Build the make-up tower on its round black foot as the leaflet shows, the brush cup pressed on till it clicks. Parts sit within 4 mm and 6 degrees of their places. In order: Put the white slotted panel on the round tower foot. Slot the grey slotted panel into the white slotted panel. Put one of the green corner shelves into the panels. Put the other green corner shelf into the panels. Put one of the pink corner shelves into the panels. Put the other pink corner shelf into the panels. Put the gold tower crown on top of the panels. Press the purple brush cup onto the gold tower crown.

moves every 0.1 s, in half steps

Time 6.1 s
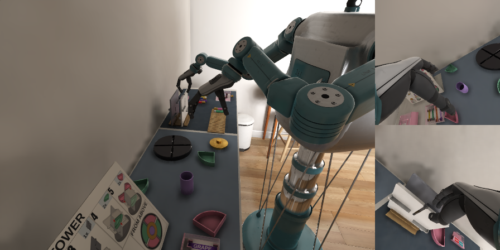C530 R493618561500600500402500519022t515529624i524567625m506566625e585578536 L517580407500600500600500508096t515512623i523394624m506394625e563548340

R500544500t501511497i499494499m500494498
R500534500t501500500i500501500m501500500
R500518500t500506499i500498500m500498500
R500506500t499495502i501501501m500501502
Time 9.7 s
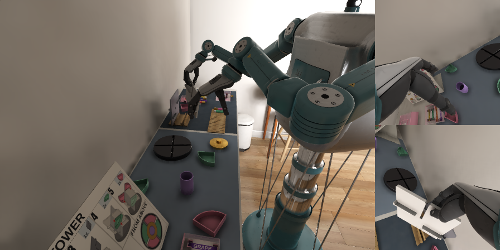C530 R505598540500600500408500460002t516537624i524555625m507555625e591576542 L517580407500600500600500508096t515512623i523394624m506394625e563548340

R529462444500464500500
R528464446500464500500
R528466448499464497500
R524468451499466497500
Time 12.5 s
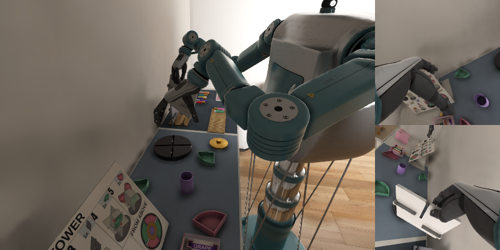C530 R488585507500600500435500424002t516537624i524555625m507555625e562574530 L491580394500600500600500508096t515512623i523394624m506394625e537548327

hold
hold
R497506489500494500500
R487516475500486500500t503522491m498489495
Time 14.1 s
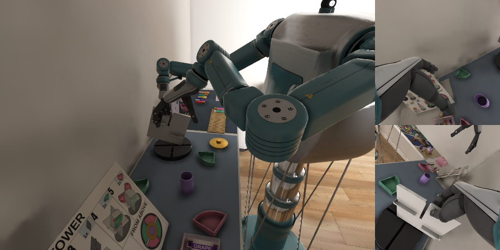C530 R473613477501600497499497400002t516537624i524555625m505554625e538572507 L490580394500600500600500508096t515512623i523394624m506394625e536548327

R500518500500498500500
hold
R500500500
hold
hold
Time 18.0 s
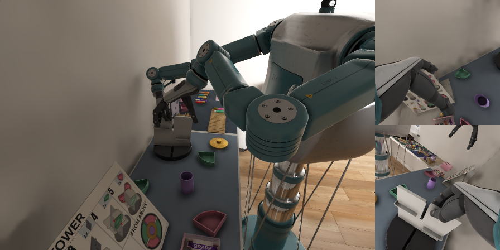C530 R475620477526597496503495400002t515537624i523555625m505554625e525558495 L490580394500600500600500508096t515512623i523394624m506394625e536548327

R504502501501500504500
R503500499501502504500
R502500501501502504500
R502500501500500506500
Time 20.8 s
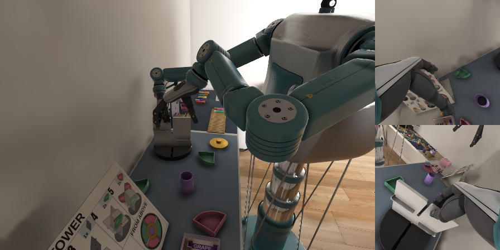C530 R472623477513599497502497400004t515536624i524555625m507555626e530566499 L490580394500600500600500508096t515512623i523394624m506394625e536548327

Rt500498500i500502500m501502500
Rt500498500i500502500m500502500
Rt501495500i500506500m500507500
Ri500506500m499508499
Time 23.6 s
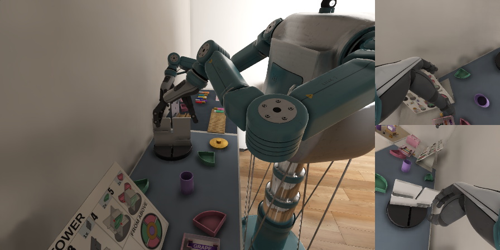C530 R474610504506600493444497417029t515525624i524569626m506569625e551575521 L490580394500600500600500508096t515512623i523394624m506394625e536548327

R507502607504558501500
R509504608506560502500
R509502606506560502500
R507502607506558502500
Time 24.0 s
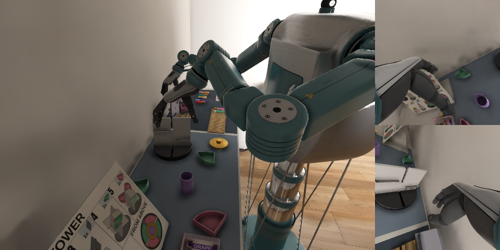C530 R475611524502600494417499444029t515525624i524569626m506569625e561575529 L490580394500600500600500508096t515512623i523394624m506394625e536548327

R507502607506558502500
R507502607506560500500
R507502606504560499500
R506502597504554499500
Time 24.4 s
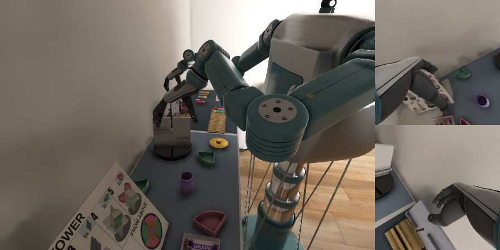C530 R476611547500600497401500485029t515525624i524569626m506569625e567574532 L490580394500600500600500508096t515512623i523394624m506394625e536548327

R505502586504546499500
R504502564504536499500
R503502543503524499500
R501502521503512499500
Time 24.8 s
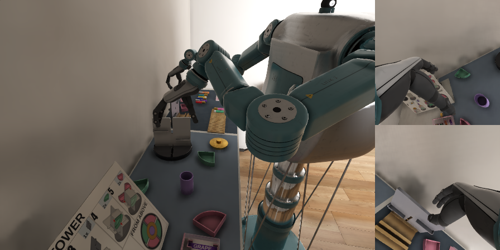C530 R477611563500600499401500516029t515525624i524569626m506569625e566572534 L490580394500600500600500508096t515512623i523394624m506394625e536548327

R499500508
R499500502502502501500
hold
hold
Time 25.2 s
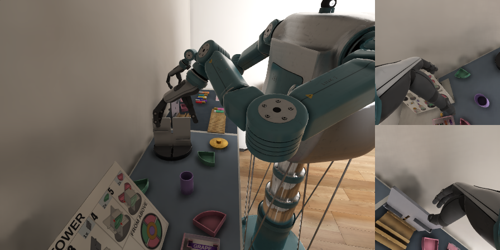C530 R477611565500600501402500520029t515525624i524569626m506569625e566572534 L490580394500600500600500508096t515512623i523394624m506394625e536548327

hold
R501516496t500502500i500498500m500498500
R503532497t501506499i500495499m500497499
R503544497t500502500i500497500m500498500
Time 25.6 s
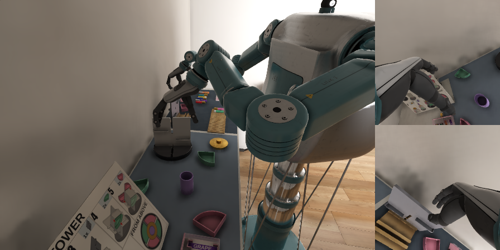C530 R478615565500600500402500520025t515527624i524567626m506567625e567573533 L490580394500600500600500508096t515512623i523394624m506394625e536548327

R502548501t500503499i500497499m500498499
R500544500t501511497i499494498m500495498
R500534500t500499500i500499500m501500500
R500518500t500505499i500497500m500497500
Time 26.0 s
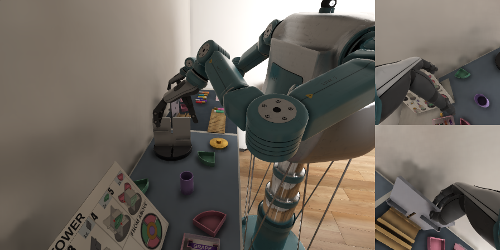C530 R478624565500600500402500520014t516534622i523562624m506564624e566575531 L490580394500600500600500508096t515512623i523394624m506394625e536548327

R500506500t499496502i500502501m500501501
Rt500503500i500499500m500498500
Rt500497502m500500501
Rt500502501i500496501m500497501
Rt500503501m500496501
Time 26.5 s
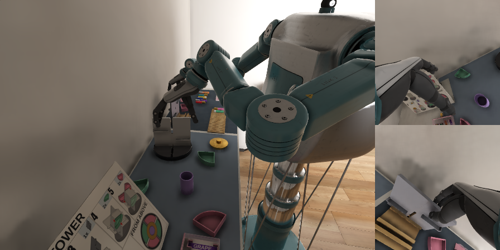C530 R478624565500600501402500520015t515532625i524561625m506563625e566576531 L490580394500600500600500508096t515512623i523394624m506394625e536548327

Rt500505500i500495500m500495500
Rt500506500i500493500m500494500
Rt500505500i500494500m500494500
Rt499500500i500499500m500494500
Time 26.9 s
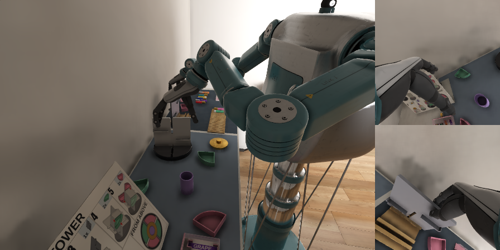C530 R478624565500600501402500520005t515536625i524555627m506556626e566576531 L490580394500600500600500508096t515512623i523394624m506394625e536548327

Rt500507497i499495498m500498498
Rt501517493i498492496m499495496
R500502500t503525489i497488495m499492494
Rt503525490i497487495m499490495
hold
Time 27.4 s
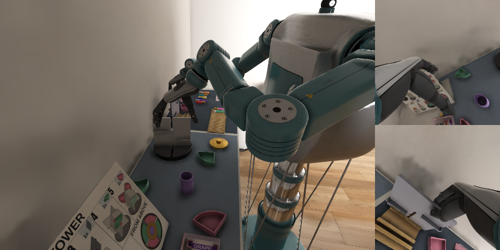C530 R478624565500600501402500520002t515538624i524555626m506555625e566576531 L490580394500600500600500508096t515512623i523394624m506394625e536548327

hold
hold
R500482500
R500462500
R500440500
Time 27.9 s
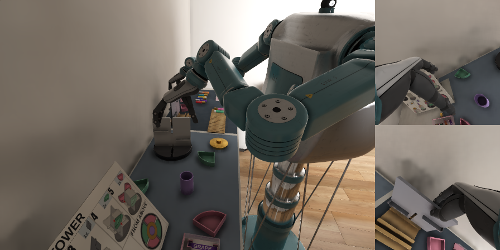C530 R478621565500600501402500520002t515538624i524555626m506555625e567575532 L490580394500600500600500508096t515512623i523394624m506394625e536548327

R502426494498498499500
R501410485497494501500
R498400474497494501500
R499402458497494501500
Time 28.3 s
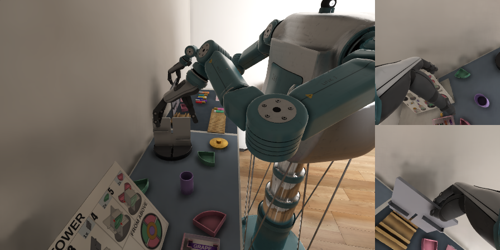C530 R478603562499600500401499517002t515538624i524555626m506555625e568571535 L490580394500600500600500508096t515512623i523394624m506394625e536548327

R500408443497492501500
R500420429497492501500
R498428417496494501500
R498442409496494501500
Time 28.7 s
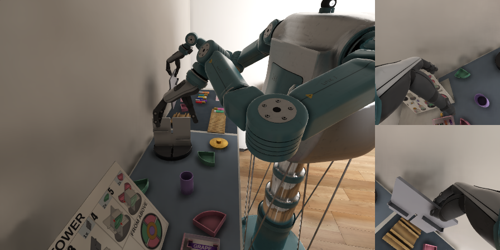C530 R478586547498600498401499512002t515538624i524555626m506555625e567568537 L490580394500600500600500508096t515512623i523394624m506394625e536548327

R498454403498494499500
R498462398498494499500
R496468396496494501500e470512475
R497472394496494501500
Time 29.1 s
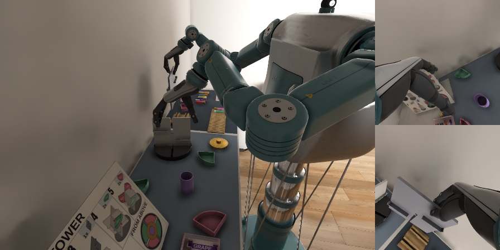C530 R478578526498600497400499508002t515538624i524555626m506555625e562570533 L490580394500600500600500508096t515512623i523394624m506394625e536548327

R499474394497494501500
R499476394497494501500
R499478394497494501500
R498482396497494501500
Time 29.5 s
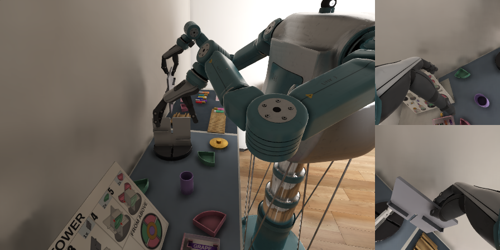C530 R477573503498600496400498504002t515538624i524555626m506555625e554571527 L490580394500600500600500508096t515512623i523394624m506394625e536548327

R496488402496494501500
R499500420496494499500
R500510441498496499500
R500520468
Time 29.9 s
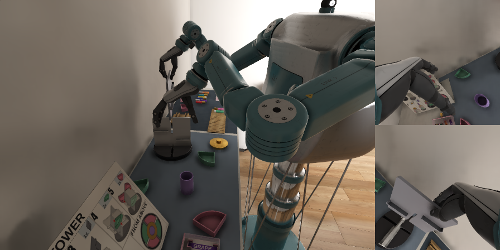C530 R477573486498600494400498500002t515538624i524555626m506555625e547573519 L490580394500600500600500508096t515512623i523394624m506394625e536548327

R500524487497498501500
R501518498
hold
R499500502t502523491i497486494
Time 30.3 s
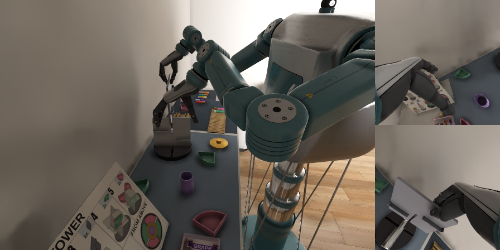C530 R477576484497600493400497499002t515538624i524555626m506555625e549575519 L490580394500600500600500508096t515512623i523394624m506394625e536548327

hold
hold
hold
R499502496
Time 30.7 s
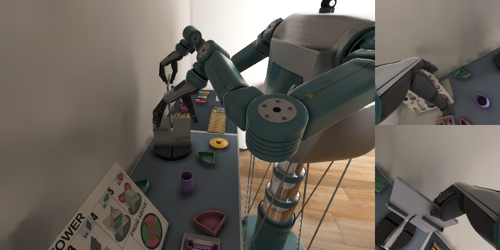C530 R477576484497600493400497499002t515538624i524555626m506555625e549575519 L490580394500600500600500508096t515512623i523394624m506394625e536548327

R499506491
R501504492
R501502496
R501500498
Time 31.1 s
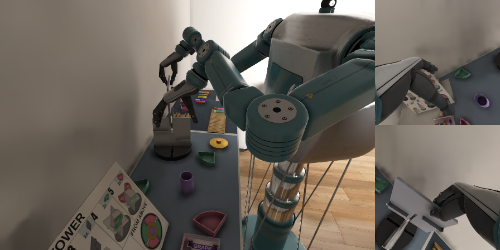C530 R477577483497600493400497499002t515538624i524555626m506555625e549575518 L490580394500600500600500508096t515512623i523394624m506394625e536548327

R501498498498502499500
hold
R500498500500500500500
hold
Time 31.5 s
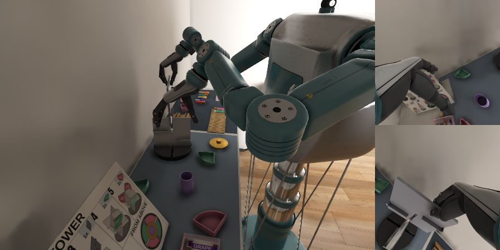C530 R477577483498600493400498500002t515538624i524555626m506555625e549576518 L490580394500600500600500508096t515512623i523394624m506394625e536548327

hold
R500504500500504500500
R502510501500506500500
R503520499
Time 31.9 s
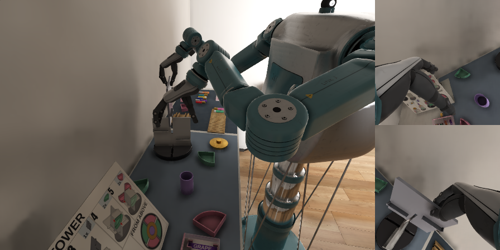C530 R477579483497600493400498502002t515538624i524555626m506555625e550576518 L490580394500600500600500508096t515512623i523394624m506394625e536548327

R500532500
R500550500
R500564500
R500568500
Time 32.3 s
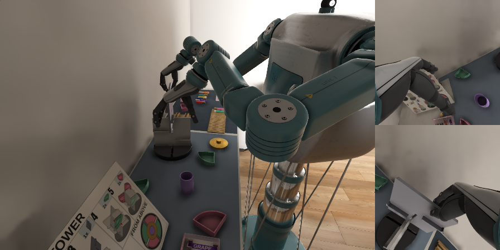C530 R477589483498600493400498502002t515538624i524555626m506555625e555580518 L490580394500600500600500508096t515512623i523394624m506394625e536548327

R501566498
R503558499
R502548501
R499544502
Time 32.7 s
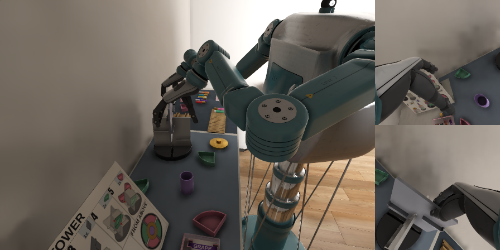C530 R477601483498600493400498502002t515538624i524555626m506555625e561584517 L490580394500600500600500508096t515512623i523394624m506394625e536548327

R500548500
R500556500
R500558500
R500550500
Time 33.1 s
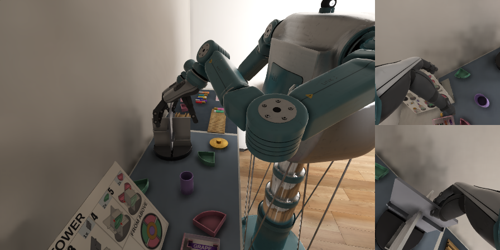C530 R477613483498600493400498502002t515538624i524555626m506555625e565587516 L490580394500600500600500508096t515512623i523394624m506394625e536548327

R500536500
R500518500
R500506500
R500500500
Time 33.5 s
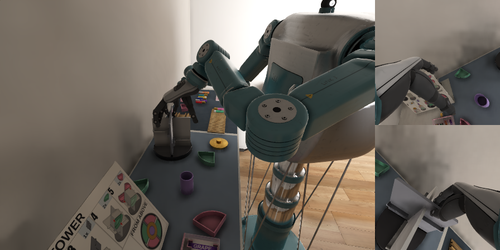C530 R477618483498600493400498502002t515538624i524555626m506555625e567588516 L490580394500600500600500508096t515512623i523394624m506394625e536548327

hold
hold
R500506500500502500500
R503514499
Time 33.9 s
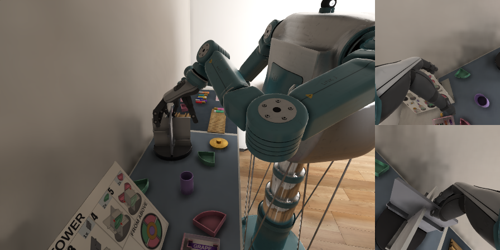C530 R477619483497600494400498503002t515538624i524555626m506555625e567589515 L490580394500600500600500508096t515512623i523394624m506394625e536548327

R503516499t504523490i497486494m500491496
R500512500
R500508500
hold
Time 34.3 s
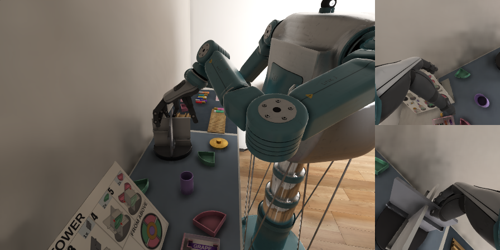C530 R477622483497600494400498503002t515538624i524554626m507556625e568589515 L490580394500600500600500508096t515512623i523394624m506394625e536548327

hold
R500500500
hold
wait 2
R503506499498502499500
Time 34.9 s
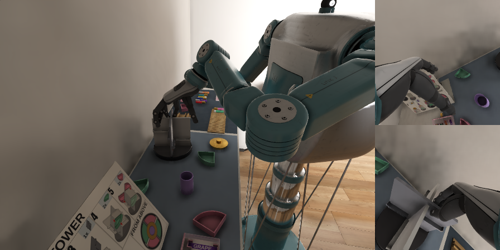C530 R477622483497600494400498503002t515538624i525554626m507556625e568589515 L490580394500600500600500508096t515512623i523394624m506394625e536548327

R503512499t502518494i497489496m499493497
R500510500t501506498i499496499m500498499
R500504500500500500500t500499500i500501500m500501500
hold
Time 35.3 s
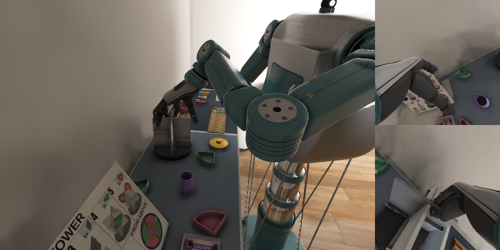C530 R477624483497600493400498504004t515536625i525555626m507556625e569590514 L490580394500600500600500508096t515512623i523394624m506394625e536548327

Rt500499500i500502500m500502500
Rt501498500i500502500m500502500
Rt501495500i500507500m500506500
Rt500494500i499508499m500506500
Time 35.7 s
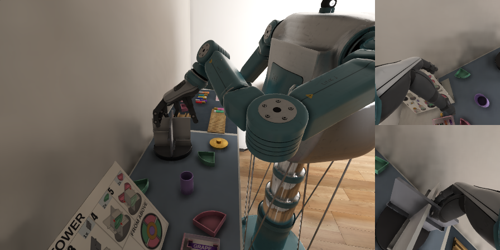C530 R477624483498600493400498504010t516534625i525559626m507560625e569590514 L490580394500600500600500508096t515512623i523394624m506394625e536548327

Rt500496500i499506499
Ri500502500
hold
hold
R500482500
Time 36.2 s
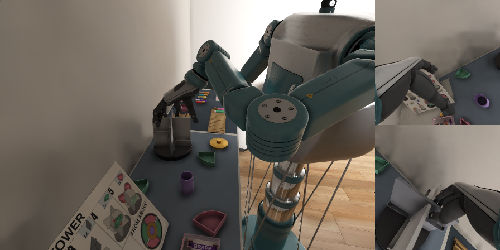C530 R477624483498600493400498504019t515530625i524564626m507564625e569590514 L490580394500600500600500508096t515512623i523394624m506394625e536548327

R500462500t500498500i500502500m500502500
R503446499500494500500
R506438494502488501500
R516442484502482501500
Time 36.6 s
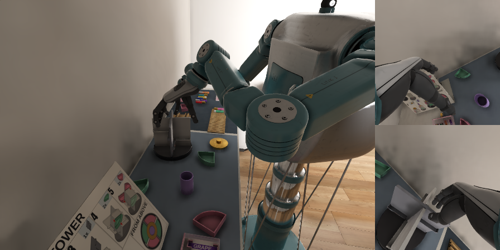C530 R478614482497600494400497500023t515528625i524566626m507566625e566588517 L490580394500600500600500508096t515512623i523394624m506394625e536548327

R528458471503476499500
R545486454503472499500
R559510443503470499500
R565530437503472499500
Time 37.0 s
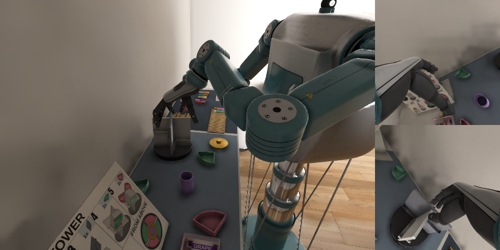C530 R487610474499600495402498481023t515528625i524566626m507566625e568587519 L490580394500600500600500508096t515512623i523394624m506394625e536548327

R565542435503474499500
R563552436503476499500
R562558440502476501500
R559562442502476501500
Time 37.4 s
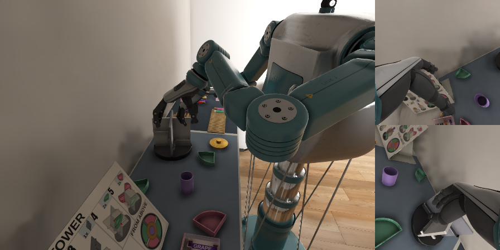C530 R499619462500600497406499465023t515528625i524566626m507566625e576590517 L490580394500600500600500508096t515512623i523394624m506394625e536548327

R556568445501476498500
R550576451501476498500
R543580457502476501500
R533578469502478501500
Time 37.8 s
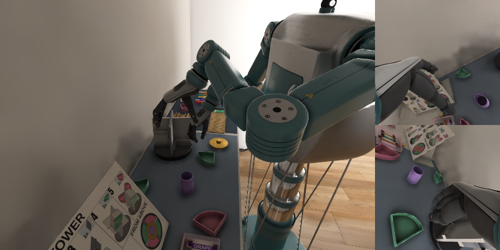C530 R512636450500600499415500447023t515528625i524566626m507566625e583593515 L490580394500600500600500508096t515512623i523394624m506394625e536548327

R522572478502480501500
R510556489502486501500
R504538495500490500500
R502520501
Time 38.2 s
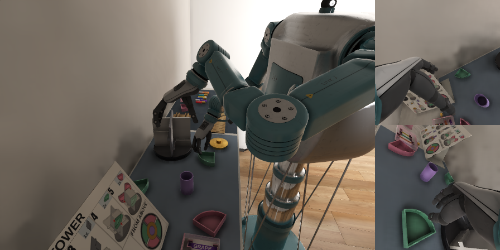C530 R515648447500600500422500438023t515528625i524566626m507566625e584594513 L490580394500600500600500508096t515512623i523394624m506394625e536548327

R499508502500498500500
R500502500
hold
R500500500
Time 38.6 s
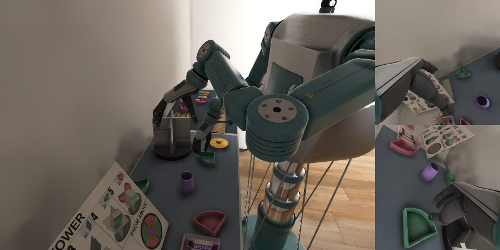C530 R515649447500600500422500437023t515528625i524566626m507566625e584594513 L490580394500600500600500508096t515512623i523394624m506394625e536548327

hold
hold
R500516500t500502500i499498500m500499500
R500532500t500506499i499496499m500497499
R502544501t500503500m500498500
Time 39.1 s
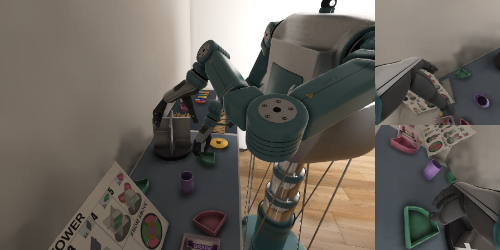C530 R515654447500600500422500437017t515531624i523563625m507564625e584595513 L490580394500600500600500508096t515512623i523394624m506394625e536548327

R502548501500502500500t500503500m500499500
R500544500t500505498i500497499m500498499
R500534500t500501500i500501500m500499500
R499518502t500498500i501501500m500499500
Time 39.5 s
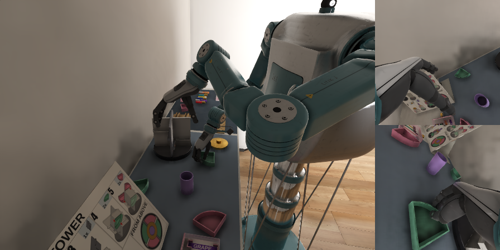C530 R515662447500600500422500438013t515534624i523562625m507563625e585596510 L490580394500600500600500508096t515512623i523394624m506394625e536548327

R500506500i500501501
Ri500500501
Rt500501500i500499500m500498500
Rt500504500i500495500m500496500
Ri500495500m500496500
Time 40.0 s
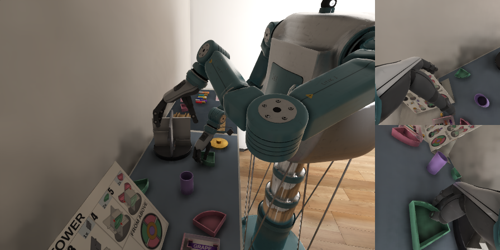C530 R515662447500600500422500438011t515534624i524560626m507560625e585596510 L490580394500600500600500508096t515512623i523394624m506394625e536548327

Rt500503500i500495500m500496500
Rt500503500i500494500m500496500
Rt500503500i500495500m500496500
Rt500503500i500494499m500495500
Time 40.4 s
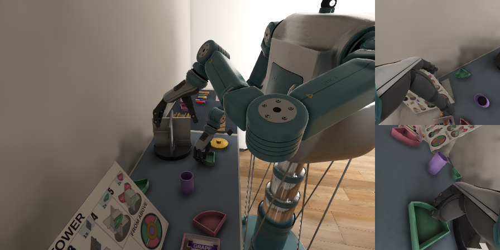C530 R515662447500600500422500438002t516537624i524554626m507555625e585596510 L490580394500600500600500508096t515512623i523394624m506394625e536548327

Rt499503500m500495500
Rt499500500i500499500m499500500
Rt500504498i499498499m499500499
Rt501508497i499496498m500498498
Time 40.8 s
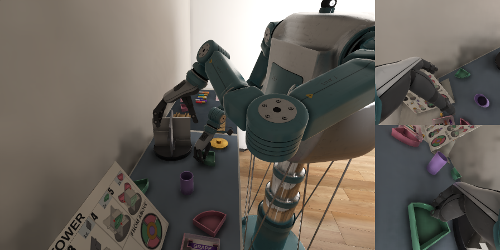C530 R515662447500600500422500438000t515538624i524552625m506554625e585596510 L490580394500600500600500508096t515512623i523394624m506394625e536548327

Rt501510497i499495498m500496498
hold
hold
hold
